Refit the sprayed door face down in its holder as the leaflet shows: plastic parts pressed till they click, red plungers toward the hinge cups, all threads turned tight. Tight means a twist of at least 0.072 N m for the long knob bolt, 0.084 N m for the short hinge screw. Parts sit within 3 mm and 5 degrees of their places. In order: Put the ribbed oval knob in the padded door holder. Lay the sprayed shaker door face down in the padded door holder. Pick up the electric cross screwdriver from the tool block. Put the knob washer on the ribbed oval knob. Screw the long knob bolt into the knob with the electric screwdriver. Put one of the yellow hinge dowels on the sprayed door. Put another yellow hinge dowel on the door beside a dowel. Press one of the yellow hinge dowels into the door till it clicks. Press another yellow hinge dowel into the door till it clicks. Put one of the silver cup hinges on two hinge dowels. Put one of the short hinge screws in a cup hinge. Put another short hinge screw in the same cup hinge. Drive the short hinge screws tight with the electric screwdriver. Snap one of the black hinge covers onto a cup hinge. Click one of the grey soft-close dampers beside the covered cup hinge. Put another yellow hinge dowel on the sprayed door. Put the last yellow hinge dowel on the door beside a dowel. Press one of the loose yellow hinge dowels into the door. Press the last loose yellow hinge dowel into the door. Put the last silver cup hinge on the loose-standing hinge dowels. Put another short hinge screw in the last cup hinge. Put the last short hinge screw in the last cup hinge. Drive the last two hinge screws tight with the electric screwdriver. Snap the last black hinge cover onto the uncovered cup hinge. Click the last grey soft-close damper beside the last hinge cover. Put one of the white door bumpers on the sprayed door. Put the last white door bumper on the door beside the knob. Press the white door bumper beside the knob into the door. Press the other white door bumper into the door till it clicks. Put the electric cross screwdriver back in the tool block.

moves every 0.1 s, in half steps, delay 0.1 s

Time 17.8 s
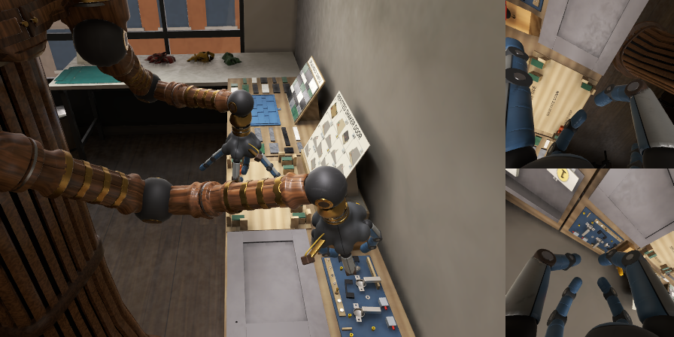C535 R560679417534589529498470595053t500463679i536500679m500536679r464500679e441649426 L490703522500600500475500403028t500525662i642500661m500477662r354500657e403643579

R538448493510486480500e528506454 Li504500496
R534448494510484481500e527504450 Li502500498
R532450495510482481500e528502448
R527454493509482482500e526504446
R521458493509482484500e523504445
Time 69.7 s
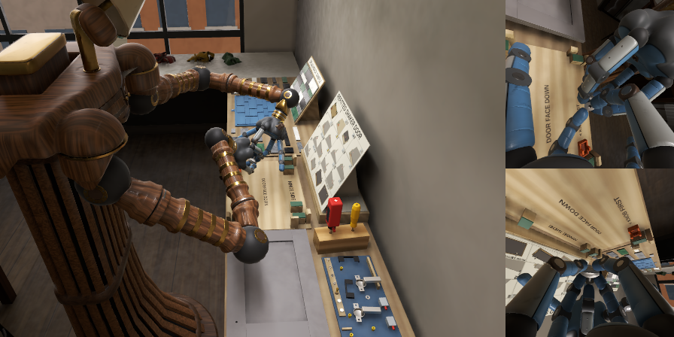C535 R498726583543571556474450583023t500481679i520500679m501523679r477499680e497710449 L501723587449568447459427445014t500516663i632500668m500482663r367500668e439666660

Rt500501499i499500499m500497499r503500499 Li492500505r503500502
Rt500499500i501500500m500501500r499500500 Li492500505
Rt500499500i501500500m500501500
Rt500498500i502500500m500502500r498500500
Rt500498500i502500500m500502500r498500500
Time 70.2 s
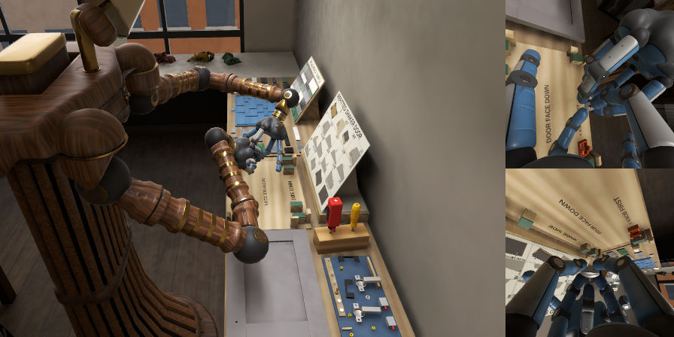C535 R498726583543571556474450583027t500479680i522500679m501525680r476499680e497710449 L501723587449568447459427445014t500516663i621500675m500482663r373500673e439666660

Rt500494500i505500500m500506500r494500500
Rt500489500i510500500m499510500r489501499
Rm499507499r492501499
Rt500495499m499502499r497501499
hold
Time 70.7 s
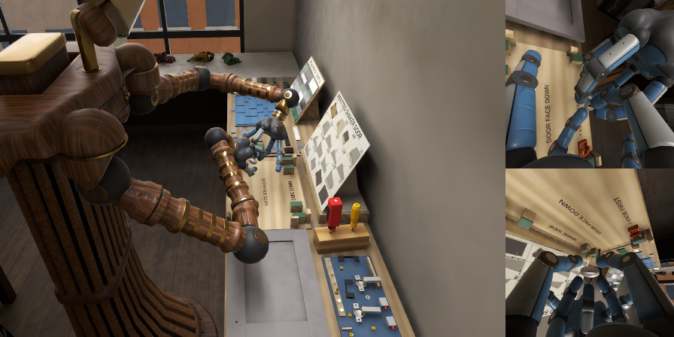C535 R498726583543571556474450583046t500468679i531500679m500533679r466500679e497710449 L501723587449568447459427445013t500516663i620500676m501482663r374500673e439666660

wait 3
R497498497
R497496497
R497496497 Lm498508494
R497496497
R495494493
R488484485
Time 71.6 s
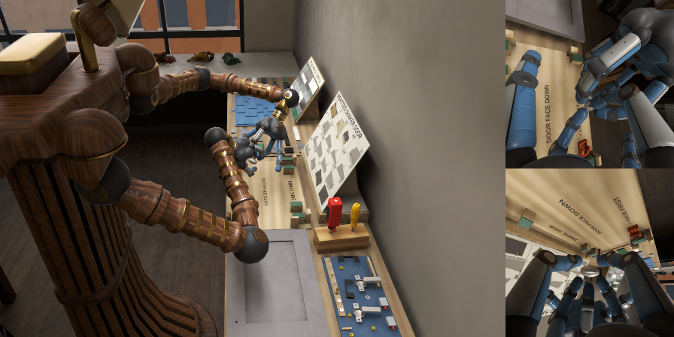C535 R498725582543571556474450583046t500467678i532500679m500533679r467500679e497710449 L501723587449568447459427445013t500516663i620500676m501482663r374500673e439666660

R481472475
R480466467501500502500
R482466462501504504500t500497500i504500500m500503500r497500500 L497498499
R497476448505510507500t500495500i505500500m500505500r495500500e498506471 L493504509502504493500
R510490433506516511500e489518451 L488512519502508487500
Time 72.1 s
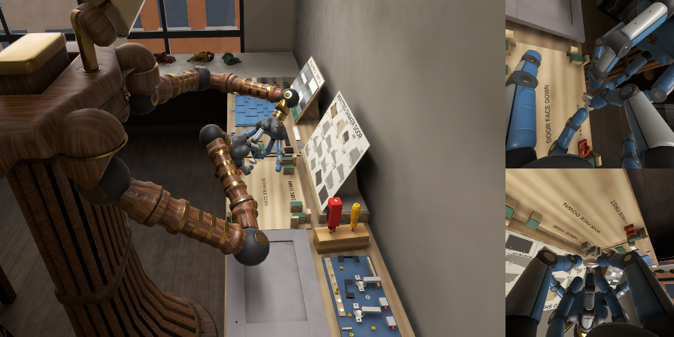C535 R494719576543571556475449583047t500466678i533500679m500533679r466500679e497710447 L501723587449568447459427445014t500516664i620500676m500482663r374500673e439666660

R521498416507524514500e476530438 L480516528503512480500
R527502408508528516500 L477522536506516475500
R531504402509530518500 L474524541507520472500e454496514
R533504401509532518500 L473526543509522471500e452492515
R533504401509532518500 L473528545509522471500
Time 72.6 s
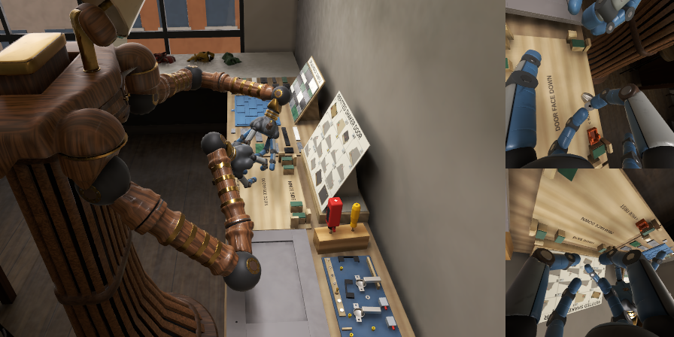C535 R500718554544573553501441581056t500462678i537500679m500538679r462500679e489719429 L497729596458579456439439449014t500516664i620500676m500482663r374500673e429666663

R533506401509532518500 L473528545509522471500t500494495m498508496
R533506400509532518500e447532440 L473526545512524473500
R533504400508532516500 L471526544512524473500
R533504400510532516500 L473528543512524475500
R533506400510532516500 L473528543513524476500m500509494
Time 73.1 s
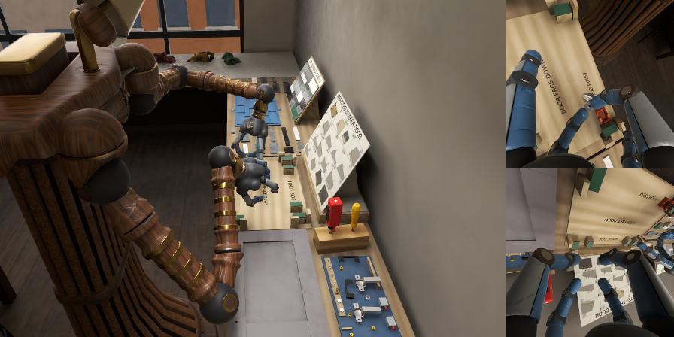C535 R510719527547575546533437570056t500462678i537500679m500538679r462500679e474729411 L490738610473592471416463461014t500515663i620500676m499482664r374500673e412666666

R533506400509534514500e439524460 L473528543515524478500e444494503
R533504401509534514500e443520465 L473528543515526478500e441492502
R533506401511534513500e444520473 L473528545515526478500e438496498
R533506400511534513500 L473528543516524480500e437500497
R533504400509532514500 L473524539515522482500e443498495
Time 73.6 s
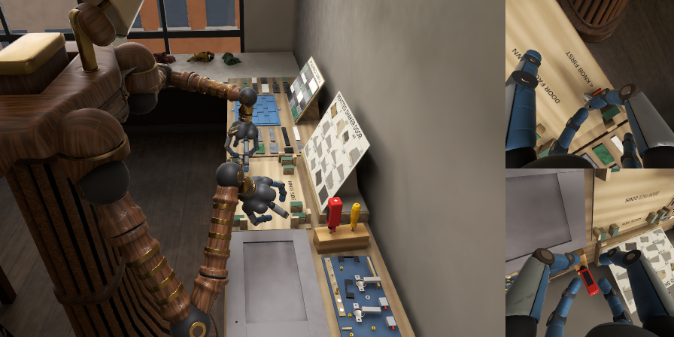C535 R519720500549577540560436548056t500462678i537500679m500538679r462500679e456737401 L484747623489599489403487480014t500515663i620500676m499482664r374500673e394666666

R533504400509532514500 L478522533514520485500
R533504401511534513500 L486524522511514490500
R533504401511534513500 L493522511
R533506401510532511500 L497512503502502499500t500495496m500509493
R533504401510532511500e479504488
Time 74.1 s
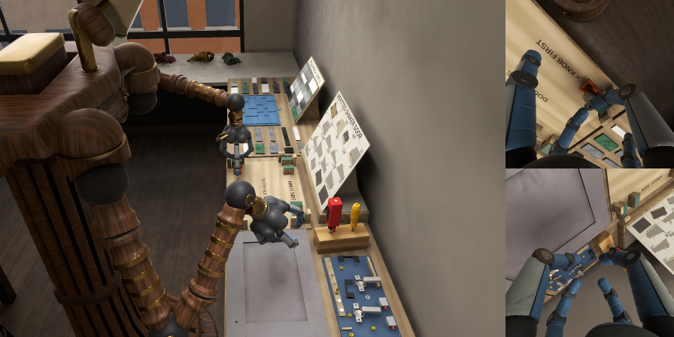C535 R528722473551579534579441520056t500462678i537500679m500538679r462500679e443741398 L480754631499600500400499495014t500515663i620500676m500482664r374500673e383667665

R531504400512534511500e486500484 L497498497
R531504400512534509500
R531504402512534509500
R531502402512534509500
R531504402511534507500e495492480
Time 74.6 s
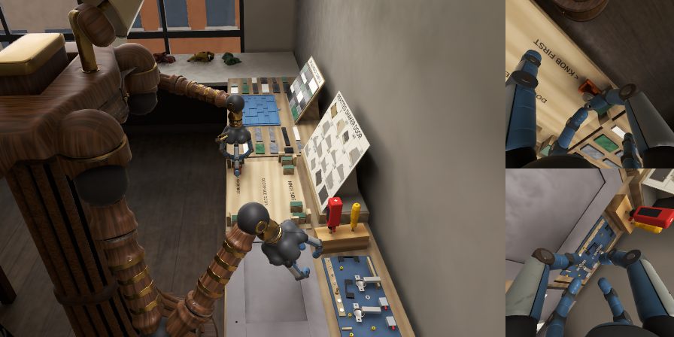C535 R538723446552581527585449488056t500462678i537500679m500538679r462500679e437742395 L480755631499600500400499495013t500515663i620500676m500482664r374500673e383667665

R529504403511534507500e496490478
R526502412510530505500e500492481
R523502426510526503500e501492485
R517502445507520502500
R511500460504512501500
